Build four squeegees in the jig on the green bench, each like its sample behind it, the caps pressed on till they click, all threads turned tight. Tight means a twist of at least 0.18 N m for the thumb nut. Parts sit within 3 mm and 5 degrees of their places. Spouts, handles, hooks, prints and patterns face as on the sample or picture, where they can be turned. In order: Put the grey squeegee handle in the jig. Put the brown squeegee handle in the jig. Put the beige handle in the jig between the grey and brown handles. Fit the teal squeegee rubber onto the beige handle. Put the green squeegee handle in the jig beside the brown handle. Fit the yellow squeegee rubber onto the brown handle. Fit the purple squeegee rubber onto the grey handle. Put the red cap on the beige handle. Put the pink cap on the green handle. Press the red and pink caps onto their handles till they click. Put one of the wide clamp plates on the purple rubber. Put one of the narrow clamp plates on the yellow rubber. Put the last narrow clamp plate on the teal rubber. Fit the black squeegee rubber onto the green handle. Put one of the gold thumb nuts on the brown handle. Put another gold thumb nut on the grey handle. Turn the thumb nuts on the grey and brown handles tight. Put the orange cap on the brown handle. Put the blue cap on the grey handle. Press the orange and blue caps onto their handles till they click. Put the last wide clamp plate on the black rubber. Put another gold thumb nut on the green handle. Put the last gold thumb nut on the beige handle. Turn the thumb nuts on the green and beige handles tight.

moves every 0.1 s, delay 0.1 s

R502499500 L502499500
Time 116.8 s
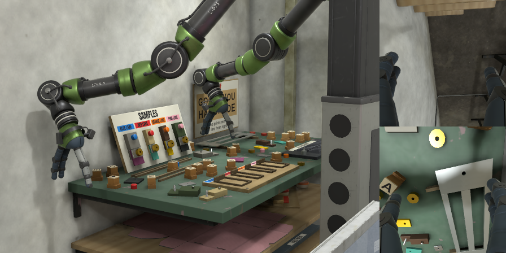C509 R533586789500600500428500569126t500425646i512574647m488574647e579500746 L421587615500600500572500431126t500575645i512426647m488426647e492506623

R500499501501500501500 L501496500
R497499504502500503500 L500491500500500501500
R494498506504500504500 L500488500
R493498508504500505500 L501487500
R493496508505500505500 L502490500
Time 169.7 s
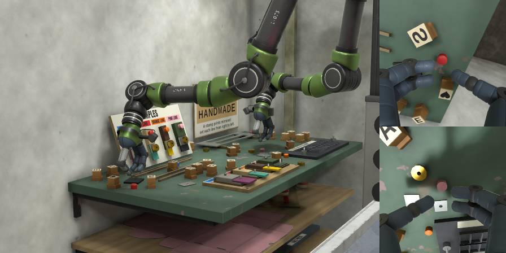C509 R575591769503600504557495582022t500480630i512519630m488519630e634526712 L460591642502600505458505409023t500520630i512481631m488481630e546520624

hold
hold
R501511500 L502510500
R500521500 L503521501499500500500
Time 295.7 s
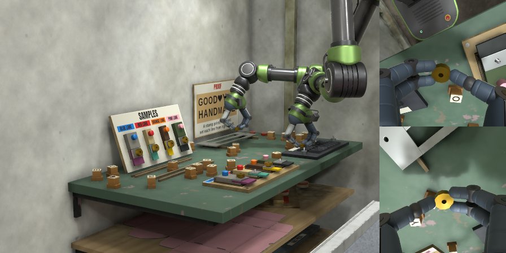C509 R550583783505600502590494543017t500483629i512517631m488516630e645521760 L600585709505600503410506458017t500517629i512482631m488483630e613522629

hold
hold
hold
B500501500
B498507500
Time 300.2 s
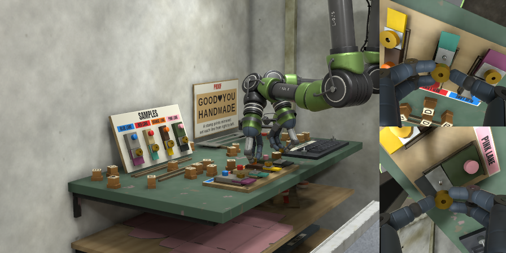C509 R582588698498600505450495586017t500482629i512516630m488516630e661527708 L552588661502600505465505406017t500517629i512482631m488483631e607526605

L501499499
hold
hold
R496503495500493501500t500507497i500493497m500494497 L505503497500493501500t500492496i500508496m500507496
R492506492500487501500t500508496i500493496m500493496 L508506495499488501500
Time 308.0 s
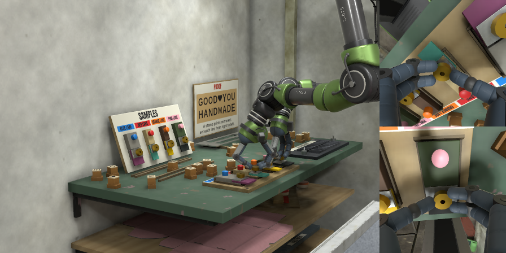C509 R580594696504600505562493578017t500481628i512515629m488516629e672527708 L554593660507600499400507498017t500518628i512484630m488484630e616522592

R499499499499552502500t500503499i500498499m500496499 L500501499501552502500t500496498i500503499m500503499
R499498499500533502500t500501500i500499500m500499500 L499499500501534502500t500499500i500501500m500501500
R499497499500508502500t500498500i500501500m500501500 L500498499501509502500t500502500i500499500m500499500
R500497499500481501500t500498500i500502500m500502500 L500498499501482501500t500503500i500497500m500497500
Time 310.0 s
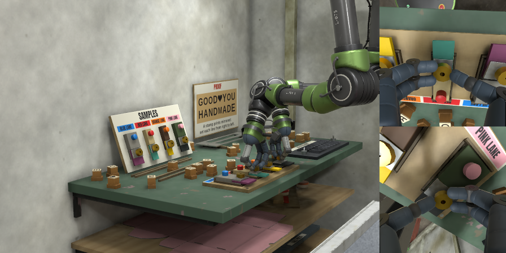C509 R579594696499600506489494599017t500482628i512514630m488517630e662527708 L554593659504600504431506428017t500518628i512485630m488484629e610525600

R500501499499580501500i500495498 L500501500499580501500m500506498
R500501499499575501500 L500501500500576501500
R500500499499568502500 L500501500500569501500
R500500499499561502500 L500501500501562501500
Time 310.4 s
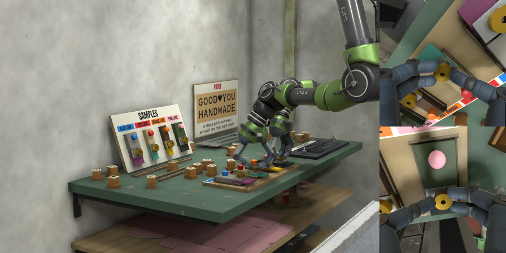C509 R580594697505600505568493573016t500482628i512514629m488517630e673527708 L554593659507600499400507506016t500518628i512485630m488484629e617521591

R499500499499544502500 L500501500501545502500
R499500499500526502500 L500501500502526502500
L500501500
hold
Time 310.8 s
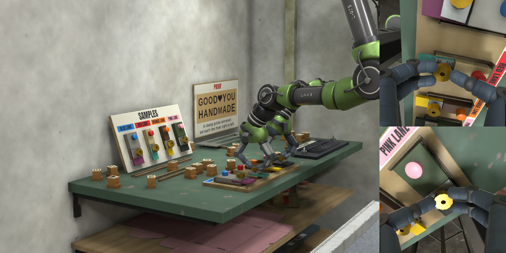C509 R580594696505600502594495534016t500482628i512515630m488517630e678526710 L554593659505600497414506551016t500518628i512485630m488484630e623519590

hold
hold
R499499499t500504498i500496498m500494498 L500500500t500496498i500504498m500504498
R500497499500496500500t500501500i500499500m500499500 L499498501500497500500t500499500i500501500m500501500
R500497499500482500500t500499500i500501500m500501500 L500498500500483500500t500501500i500499500m500499500
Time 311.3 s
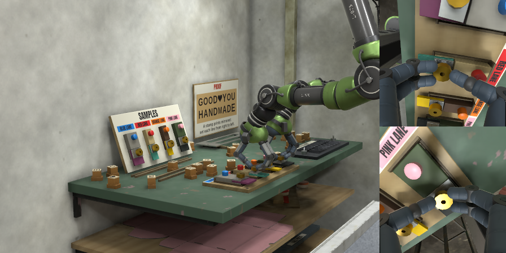C509 R580594696505600502595495532017t500482628i512515630m488517630e678526710 L554593659504600497415505552017t500518628i512485630m488484630e624519590

R500497499500465500500t500497500i500503500m500503500 L500498500500466500500t500502500i500497500m500497500
R501498499500450500500 L500498500500450501500t500503500
R501499500500437500500 L500499500500437501500
R500499499500428500500 L499499500500428501500
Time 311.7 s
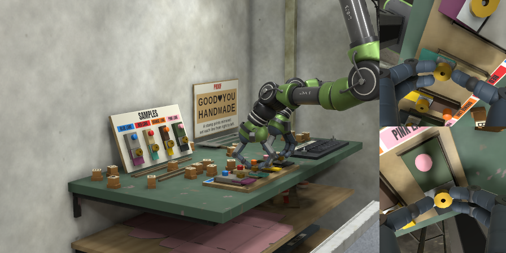C509 R580593696505600504575494565022t500479628i512517630m488520631e677526709 L554593659506600499402506517022t500521628i512482630m488482630e620520590

R500500499499423501500 L499499500500423501500t500500499i500499500
R499499499499421501500 L499499500500421501500t500499500i500498500m500499500
R500499500499420500500i500503500m500501500 L500499500499420501500t500500501i500498500m500498500
R501499500499427499500t500498502i500496501m500495500 L501499500499427501500t500497502i500505501m500504501
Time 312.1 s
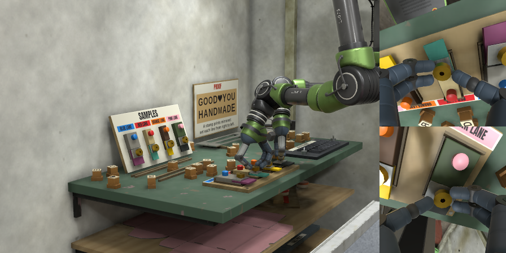C509 R580593696499600506501494600023t500479628i512518630m488520631e667527708 L554593659504600504422506437023t500521628i512481630m488481630e612523596

R501500499499450499500 L501500500499450500500t500496501i500505500
Rt500499501m500495500 Lt500495500i500505500
R501500499500490499500t500503499i500500499m500499499 Lt500499499i500500499m500500499
R501501500500504500500t500506497i500498498m500498498 L502501500500504500500t500496497i500503498m500502498
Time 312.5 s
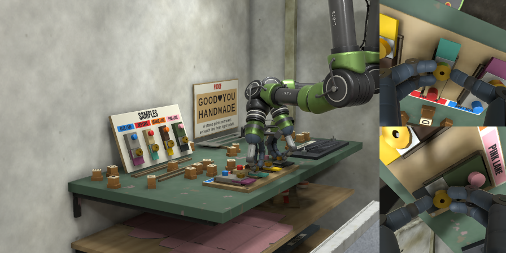C509 R580593696497600504449495586021t500478630i512515631m488516631e658527708 L553593659501600505466505406018t500518630i512483631m488484631e608525603

R501502500500529500500t500509496i500496497m500495497 L501502500500528500500t500494496i500505497m500504497
R500503500500553500500t500509496i500494497m500494497 L501503500500553500500m500503499
R500502500500570500500 L501502500499570500500t500494497i500506498m500504499
R501501500500577500500i500494498m500493498 L501502500499577500500t500493497i500507498
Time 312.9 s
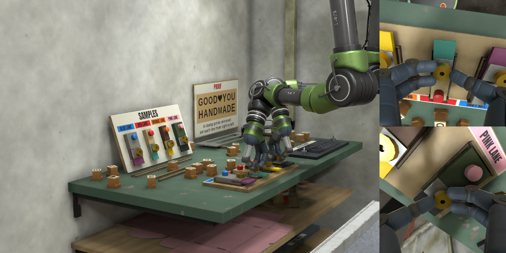C509 R579594696499600506480494598017t500481628i512514629m488516629e661527708 L554593660503600505437506423017t500517628i512483630m488484629e609525601

R501501499499580500500 L501502500499580500500t500492496i500507497m500505498
R500501499499578501500 L500502499500578501500i500508497
R500501499499572502500 L500502499500572501500m500505498
R500501499499565502500 L500501499501565501500
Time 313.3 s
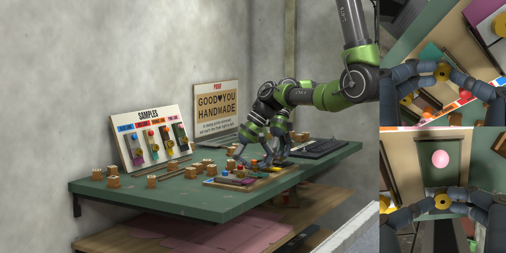C509 R580594696505600505562493578016t500481628i512514630m488516630e672527708 L554594660507600499400507498016t500517628i512484630m488484629e616522592

R499500499499552502500t500504499i500497499m500496499 L500501500501552502500t500496498i500504498m500503499
R499499499499533502500t500501500i500499500m500499500 L499499500501533502500t500499500i500501500m500501500
R499498499500508502500t500499500i500501500m500501500 L500498500501509502500t500501500i500499500m500499500
R500498499500481501500t500497500i500503500m500503500 L500498499501482501500t500503500i500497500m500497500
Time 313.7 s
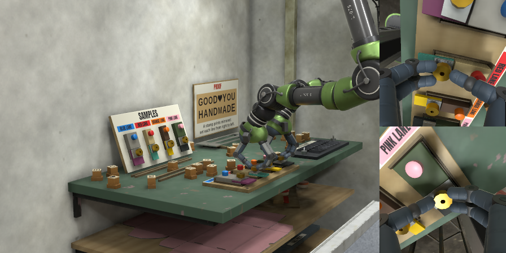C509 R580594696505600502593495536018t500481628i512515630m488516630e678526710 L554593660505600496413506549017t500518628i512483630m488484630e623520590

R500498499501461500500 L500498499501461501500
R500498499500445500500 L500499499500445500500
R500499499500434500500 L499499500500433501500t500501500
R500499500499426500500i500503500m500502500 L499499500500425501500m500499500
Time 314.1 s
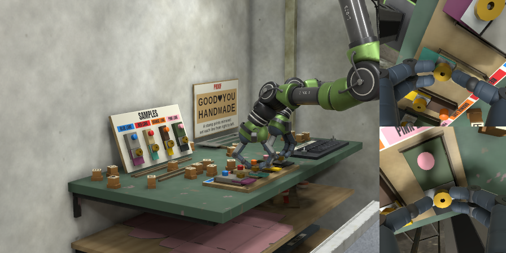C509 R580593696504600505570494571023t500478628i512517630m488519630e676526709 L554593659506600499401506510023t500521628i512481630m488482630e620520590

R500499500499422501500t500501500i500503500 L499499501500422502500
R500499500499420500500 L500499500500420501500i500499500m500498500
R500499499499420500500t500500501i500500501m500499500 L500499500499421501500t500501501i500501500m500500501
R501499499499436499500t500499501i500496500m500495500 L500499500499436500500t500497501i500505500m500504501
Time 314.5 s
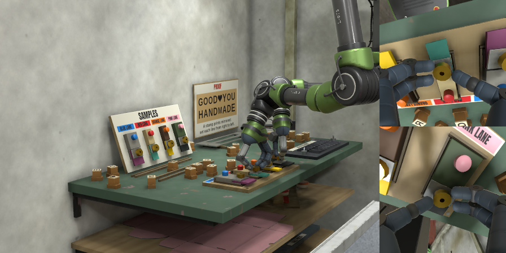C509 R580593696499600506492494599025t500479628i512520630m488520630e666527708 L554593659504600505428506431024t500521628i512480630m488480630e612524596

R501500499499460499500 L501500500499460500500t500496501
Ri500495500m500495500 Li500501500m500505500
Rt500502500i500499500m500500499 Lt500500499m500500499
R501501500501514500500t500506498i500498499m500498499 L502501500500514499500t500497497i500503498m500502498
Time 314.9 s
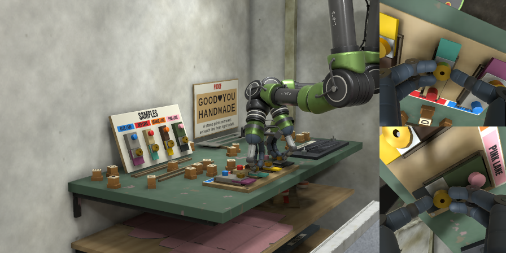C509 R580593696497600504448495586021t500478629i512516630m488516630e658527708 L553593659501600505466505406018t500519630i512483631m488484631e608526603

R501503500501539500500t500509496i500496498m500496498 L501503500500539499500t500493495i500506497m500504497
R501503500500561500500t500508496i500495498m500495498 L500503500500561500500t500494497i500506498m500504498
R501502499499574500500t500508497i500495498m500493498 L500502500500573500500m500503499
R501501499499578500500t500508497i500494498m500493497 L500501500499578501500t500494498i500506498
